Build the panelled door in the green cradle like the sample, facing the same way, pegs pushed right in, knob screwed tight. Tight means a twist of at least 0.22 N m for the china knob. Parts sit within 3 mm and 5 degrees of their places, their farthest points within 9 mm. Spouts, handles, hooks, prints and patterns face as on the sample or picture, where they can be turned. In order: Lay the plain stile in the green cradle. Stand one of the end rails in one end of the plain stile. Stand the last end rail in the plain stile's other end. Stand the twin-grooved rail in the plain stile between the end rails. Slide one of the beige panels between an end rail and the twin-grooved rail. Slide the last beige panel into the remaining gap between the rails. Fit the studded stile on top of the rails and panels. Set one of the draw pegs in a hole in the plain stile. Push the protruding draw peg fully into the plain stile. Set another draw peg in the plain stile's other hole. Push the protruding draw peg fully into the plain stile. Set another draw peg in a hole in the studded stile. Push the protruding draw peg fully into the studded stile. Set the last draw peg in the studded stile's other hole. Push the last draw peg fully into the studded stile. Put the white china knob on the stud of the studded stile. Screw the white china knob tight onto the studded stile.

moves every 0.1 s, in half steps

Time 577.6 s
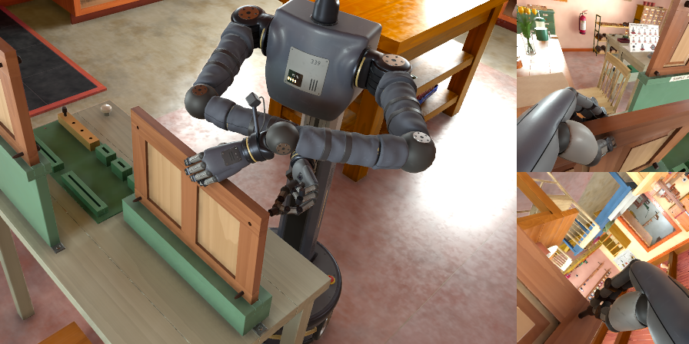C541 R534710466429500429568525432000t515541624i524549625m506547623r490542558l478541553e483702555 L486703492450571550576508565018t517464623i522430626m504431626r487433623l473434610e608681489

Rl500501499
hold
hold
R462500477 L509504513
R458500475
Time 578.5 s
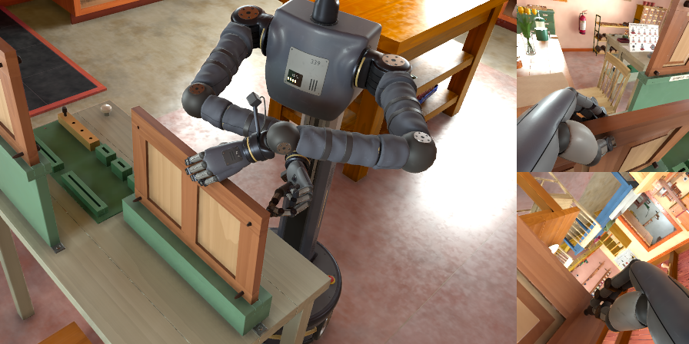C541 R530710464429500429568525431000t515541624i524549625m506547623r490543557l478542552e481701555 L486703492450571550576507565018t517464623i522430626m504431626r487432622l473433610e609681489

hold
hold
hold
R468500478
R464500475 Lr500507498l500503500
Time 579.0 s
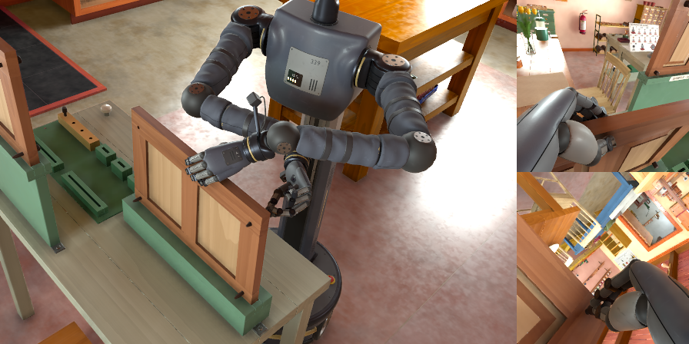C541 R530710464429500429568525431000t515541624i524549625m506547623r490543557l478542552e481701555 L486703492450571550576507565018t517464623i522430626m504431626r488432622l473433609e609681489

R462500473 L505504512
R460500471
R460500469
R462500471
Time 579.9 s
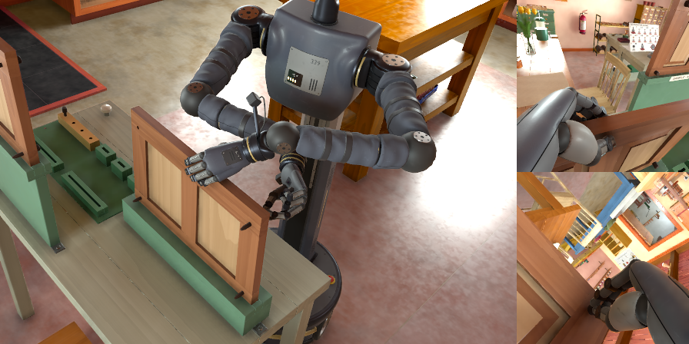C541 R527710461429500430568525431000t515541624i524549625m506547623r490543557l478542552e480701556 L486703492450571550576507565018t517463623i522429626m504431626r487431622l473433610e609681489

R481500491 L503504508
R494502498 L498504502e494494498
R503502508 L494504500e492496499
R511500511t501508498i498497499m499499500 L492504499e492500499
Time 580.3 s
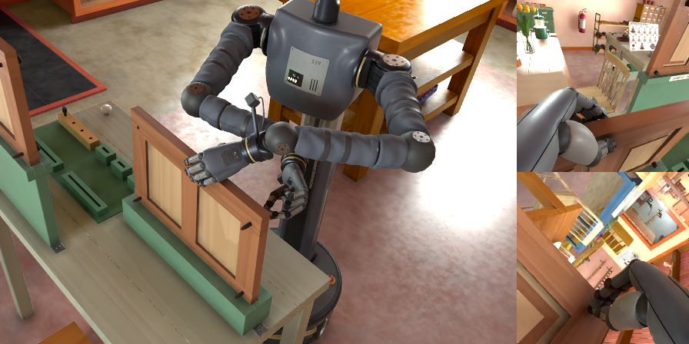C541 R527710462428500431567526430000t515542624i524549625m507548625r490543557l478542552e480701556 L485703492451570551576506564018t517466624i522433626m504434626r487434622l473435609e608680489

R513500513t501509497m499498499 L492504497t502470486i498522493m500510496r501504499e492502499
R509498509t501510496i498496498m499497498 Li498521493l500502500e494500500
Rt501509497m500497498
R500500500t501510496i499495498
hold
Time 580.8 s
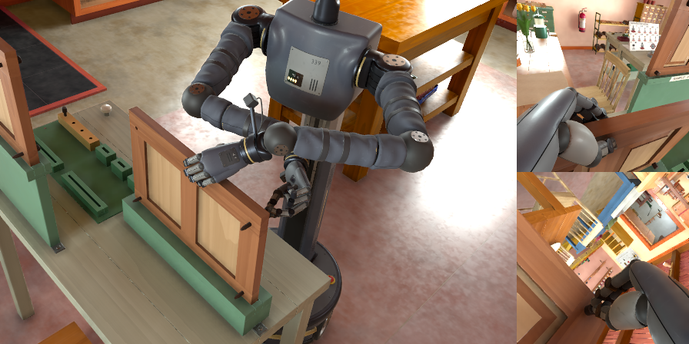C541 R529710464428500431567526430000t515543624i523550625m506548624r490543557l478542552e481701556 L485703491451570552576506564018t517467624i522433626m504434625r488435622l473436609e607680489

R498502502
R489506513498502498500t500502499i499501500m500503500r500499501l501499501
R476512528496504494500t500489501i500512501m500514501r500499504l501499503
R461518545493508490500t500480501i501518500m500518501r500498508l500499505
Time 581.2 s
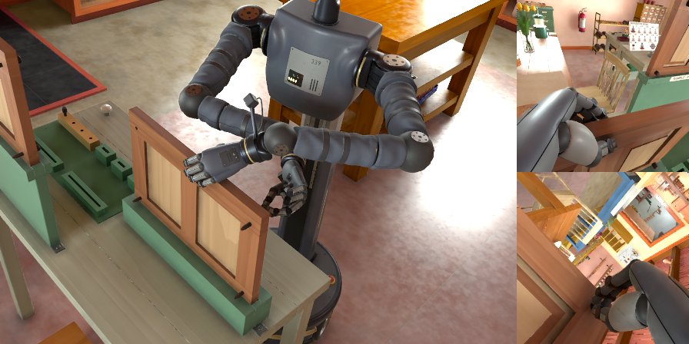C541 R527711466427500431567523429000t515541624i524553626m506553625r490542558l479541553e479703557 L485703491451570552576506564018t517467624i522433626m504434625r488435622l473436609e607680489

R450524558491512491500t500481501i500518500m500519501l500499503
R443528567489514489500m500511500r500499505l500499502e451532540
R439532571489514487500l500500502e449532546
R436532575489516485500i500502500l500500502e450536552 Lt502469485m501509497r500502499l500502499
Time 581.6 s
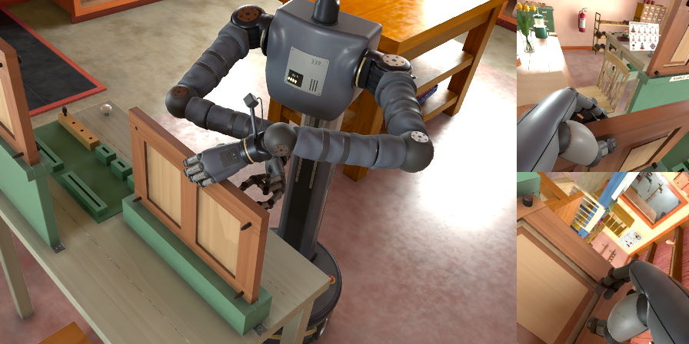C541 R514718482421502439561511422034t515523625i524571626m506572625r490540566l478540557e468710566 L485703491451570552576506564018t517467624i522433626m504434625r488435622l473436609e607680489

R436532575489516485500e454536556
R435530573487516485500e456534557
R435530573487518485500l501500501e458532559
R435532573487518485500e461532563
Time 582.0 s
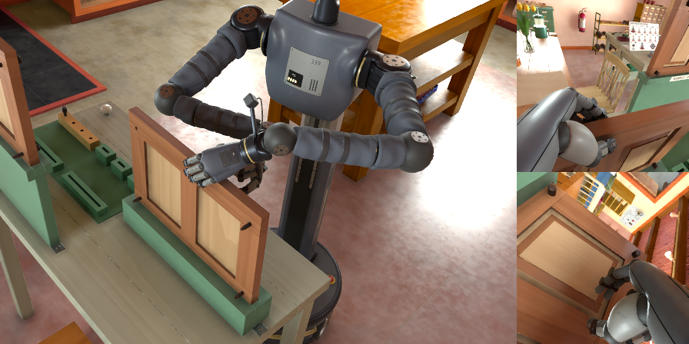C541 R500724499415507448552497415035t515522625i524572626m506572625r490540566l479540559e459717578 L485703491451570552576506564018t517466623i522433626m504434625r488435621l473436609e607680489

R433530573487518483500l500499501e463528567
R433528573487518483500l500499501e465524571
R433528573487518483500e467520573
R433528571487520483500e469516573
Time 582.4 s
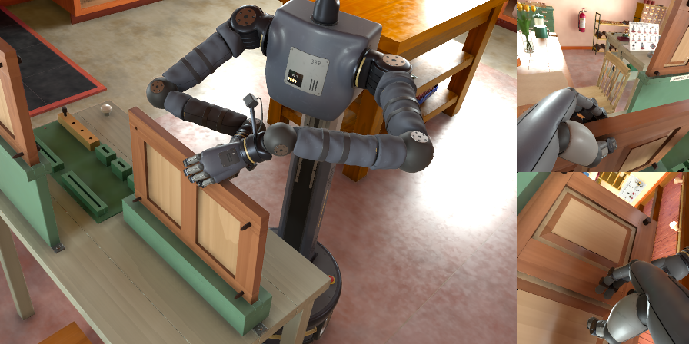C541 R486731515410514458539482410035t515522625i524572626m506572625r490540566l479539560e451722593 L485703491451570552576506564018t517466623i522433626m504434625r488435621l473436609e607680489

R431528571487520481500e472512574
R431526571487520481500e472506576
R431526571487520481500e474502578
R431526569486522479500e478498578 Lt501469485r500501500l501501500
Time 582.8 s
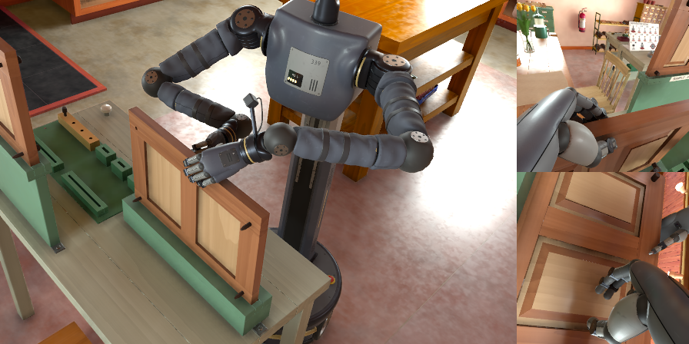C541 R471737530408523469523468408035t515522625i524572626m506572625r490540566l479539560e445724610 L485703491451570552576506564018t517466623i522433626m504434625r488434621l473436609e607680489

R429526570486522479500e480492578
R429524570486522479500e480486576
R427524570486524477500e482482576
R427522570486524477500e486476573
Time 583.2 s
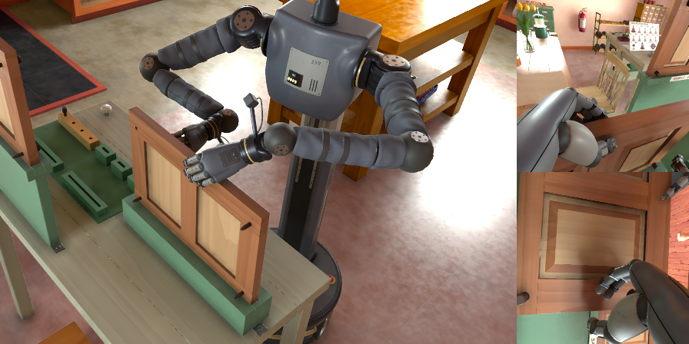C541 R456742546409536482501457410035t515522625i524572626m506572625r490540566l479539560e440721627 L485703491451570552576506565018t517466623i522433626m504434625r488434622l473436609e607680489

R429520568486524477500e487470571
R429520566486524477500e489466567
R429520566486526477500e491462565
R429520566486526477500e493458561
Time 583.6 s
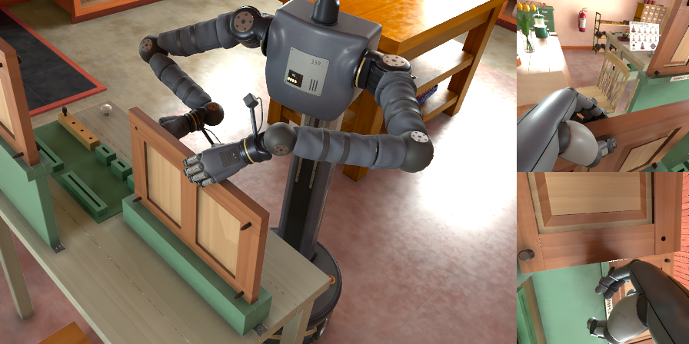C541 R441747561414550493477450417035t515522625i524572626m506572625r490540566l479539560e438713642 L485703491451570552576506565018t517466623i522433626m504434625r488434622l473436609e607680489

R431520563486526477500
R432518561486526477500
R432518561488526477500
R430516559488526477500 Lm500508498l500501500
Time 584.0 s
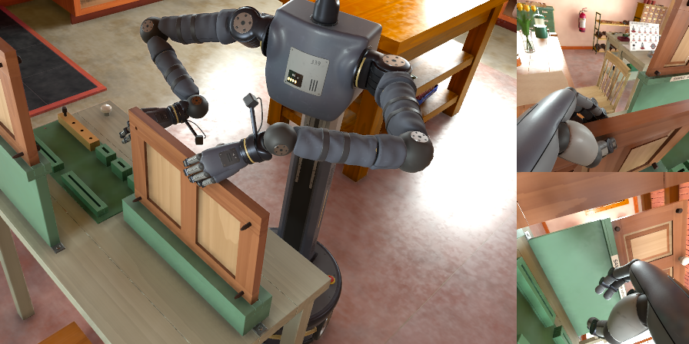C541 R427752574423564503454448428035t515522625i524572626m506572625r490540566l479539560e437703654 L485703491451570552576506565018t517466623i522433626m504434625r488434622l473436609e607680489

R430516559486526477500
R432516559486526477500 Lt501468484
R432516559488526477500
R432514559488526477500
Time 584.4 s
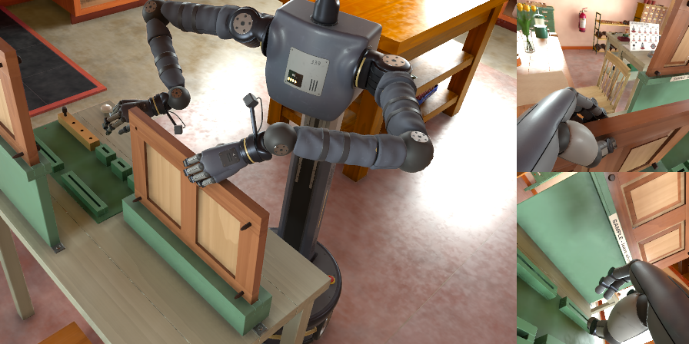C541 R413755587437577510433451444035t515522625i524572626m506572625r490540566l479539560e438692663 L485703491451570552576506565018t517466623i522432626m504433626r488434622l473436609e607680489

R432516559488526479500
R432516559488526479500
R432516559486526479500
R432516561486526479500
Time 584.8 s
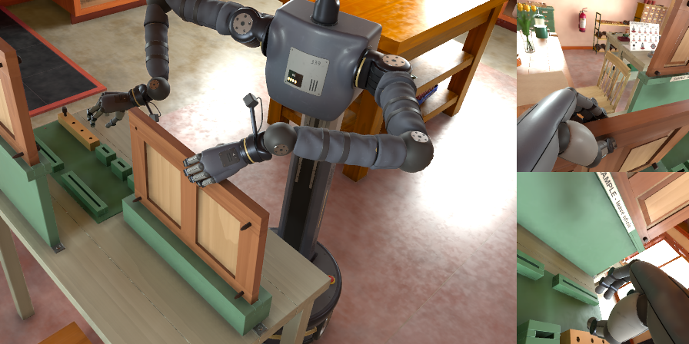C541 R400759600452587512417459463035t515522625i524572626m506572625r490540566l479539560e440682669 L485703491451570552576506565018t517466623i522432626m504433626r488434622l473436609e607680489

R433518563488528479500
R431516563488528479500
R431516563488528479500
R431518565488526479500
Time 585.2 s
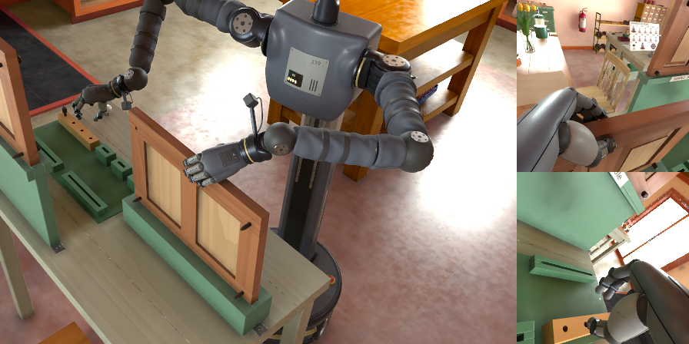C541 R387763612467593513407469482035t515522625i524572626m506572625r490540566l479539560e442675672 L485703491451570552576506565018t517466623i522432626m504433626r488434622l473436609e607680489

R429520568486526479500
R429520570486528479500
R429520572489528481500
R427520572489528481500
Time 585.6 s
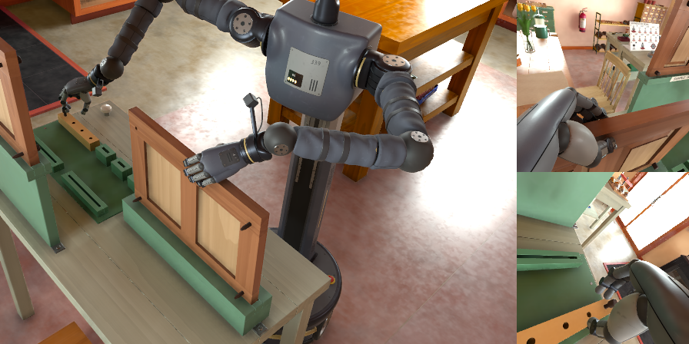C541 R371768629486599508401485506035t515522625i524572626m506572625r490540566l479539560e443674673 L485703491451570552576506565018t517466623i522432626m504433626r488434622l473436609e607680489

R429522572489528481500
R435520565489524483500
R446520556491520487500
R461514541493516490500
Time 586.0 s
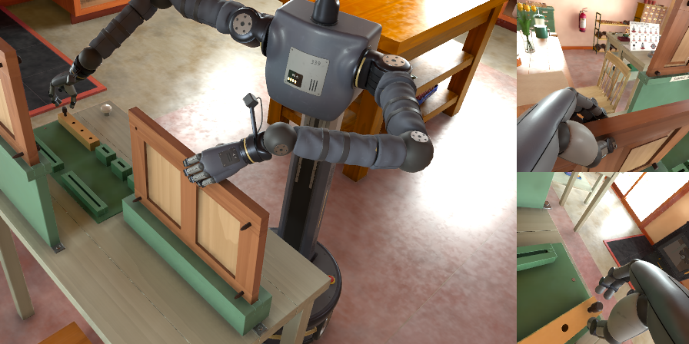C541 R360772641497600502403497522035t515522625i524572626m506572625r490540566l479539560e441678671 L485703491451570551576506565018t517466623i522432626m504433626r488434622l473436609e607680489

R476508526496510494500
R487502513
hold
hold
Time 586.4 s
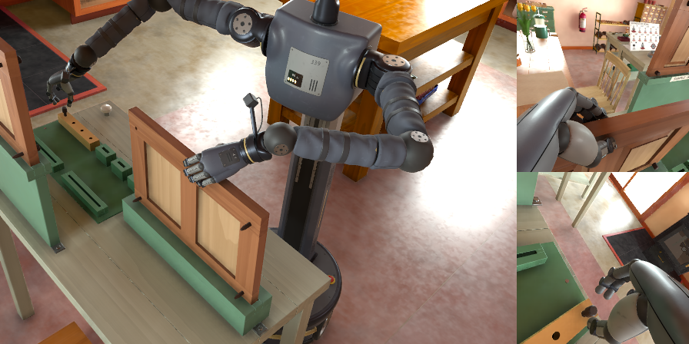C541 R357773644500600500404500526035t515522625i524572626m506572625r490540566l479539560e440680670 L485703491451570551576506565018t517466623i522432626m504433626r488434622l473436609e607680489

hold
R502508500500502500500t500503500i500498500m500499500
R504516502t500508498i500496499m500497499r500500499l500500499
R504524502t500502500i500498500m500499500r500501500l501500500
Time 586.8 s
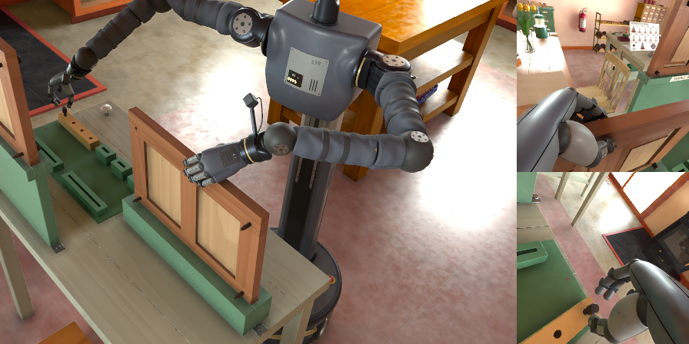C541 R357775644500600500404500527028t515527624i524569625m506570625r490540566l478539559e440681669 L485703491451570552576506565018t517466623i522432626m504433626r488434622l473436609e607680489

R502528502t500505499i500497499m500498499r500500499l500500499
R500526502t500499500i500499500m500500501r500500501l500500501
R500520502t500498500i500500501m500499500
R500510500i500501501
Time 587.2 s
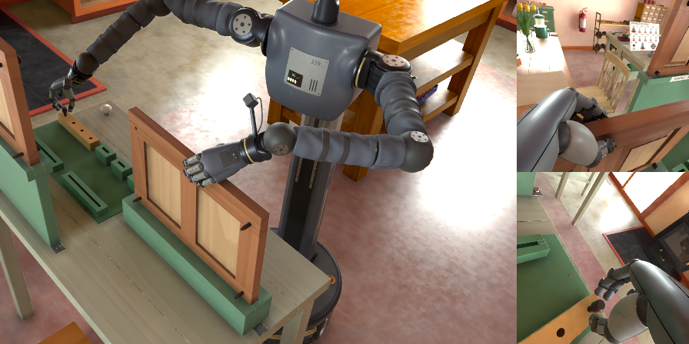C541 R358779645500600500404500527027t515527624i524568625m506570625r490540566l478539560e440684668 L485703491451570552576506565018t517466623i522432626m504433626r488434622l473436609e607680489

Rm500499500
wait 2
Rt500504500i500493499m500496500
Rm500495500
Ri500494499 Li499520494r499501500
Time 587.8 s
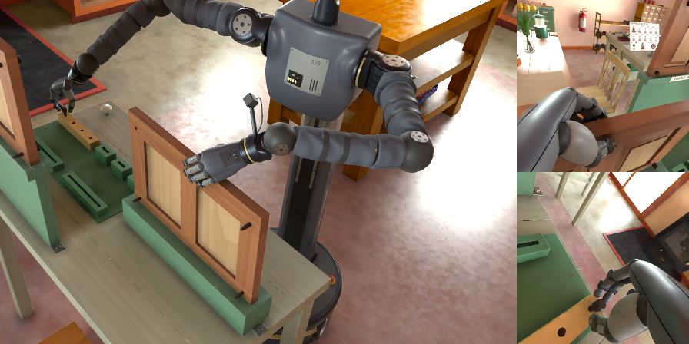C541 R358780645500600500404500527022t515528624i524564625m506566625r490540567l478539560e440684668 L485703491451570552576506565018t517466623i522432626m504433626r488434622l473436609e607680489

Rt500503500i500496500m500495500
Rt500503500i500496500m500495500
Ri500496500m500495500
Rt500503500i500496500m500495500
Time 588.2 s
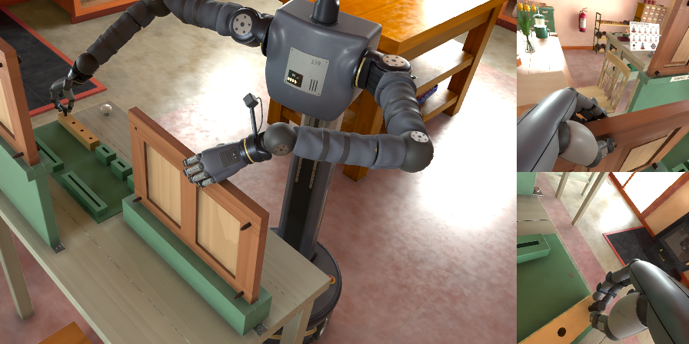C541 R358780645500600500404500527014t515531624i524559625m506560625r490540566l478539560e440684668 L485703491451570551576506565018t517466623i522432626m504433626r486434622l473436609e607680489

Rt500504500i500496500m500495500
Rt500499500i500495500m500501500
Rt500503499i499499500m500498499r500500499l500500499
Rt500509498i499498499m500496498r500500497l501500498
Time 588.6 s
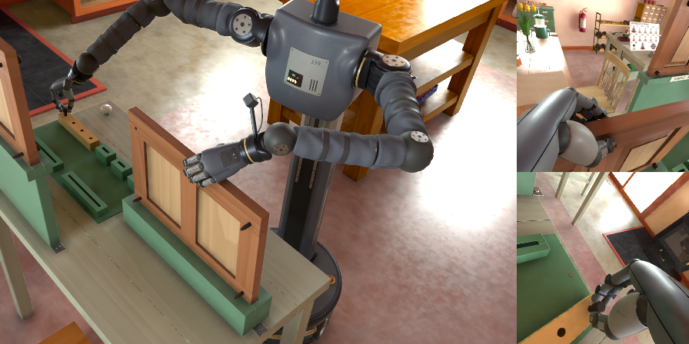C541 R358780645500600500404500527012t515530624i524556626m506559626r490540566l478539560e440684668 L485703491451570551576506565018t517466623i522432626m504433626r486434622l473436609e607680489

Rt501510497m500495498l501500497 Lt501468483r500502500
Ri499497498r500500497
Rt501509498i499495498m500494498r500500497l501500497
Rr500500497
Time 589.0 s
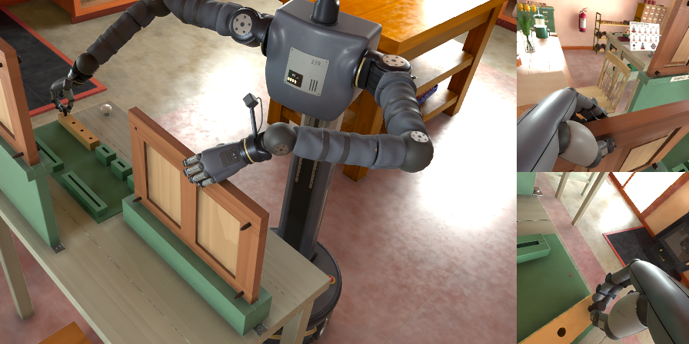C541 R358780645500600500404500527010t516533624i524557625m506558625r490540563l479539557e440684668 L485703491451570551576506565018t517466623i522432626m504433626r486434622l473436609e607680489

Rr500500497l500500498
Ri499496499r500500497l500500498
R500498500
R500492500r500501497l500501498
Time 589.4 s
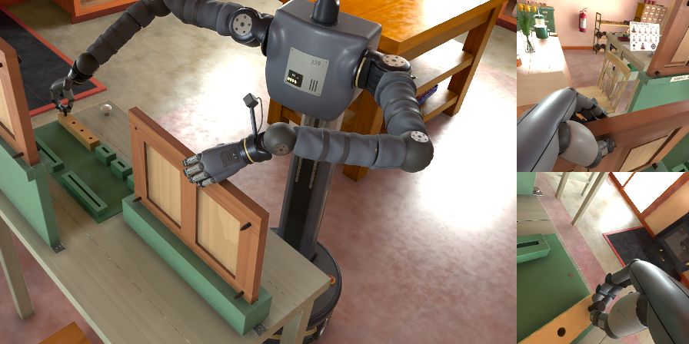C541 R358780645500600500404500527010t515532624i524556625m507558626r490540559l479539554e440684668 L485703491451570551576506565018t517466623i522432626m504433626r486434622l473436609e607680489

R498484500
R498478500
R502474494r499501499l500501499
R507470485502500504500
